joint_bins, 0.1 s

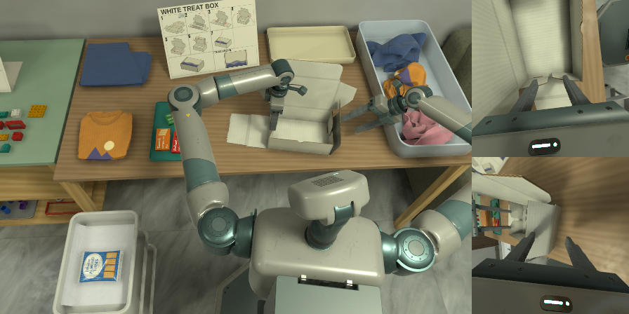R joints 98 54 -100 101 120 -56 39, 625 -190 882, 9 62 -78, -1 -78 -62, 80. L joints 93 27 -90 93 92 -91 -24, 636 106 849, 1 0 -100, -100 0 -1, 66. Torso joints 560. Base. Camera -260 169 1981, 53 5 -85, 11 -99 1

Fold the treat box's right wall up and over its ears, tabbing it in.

125 122 127 129 123 135 133 159 128 128 128 128 128 128 128 134 128 128 128 128
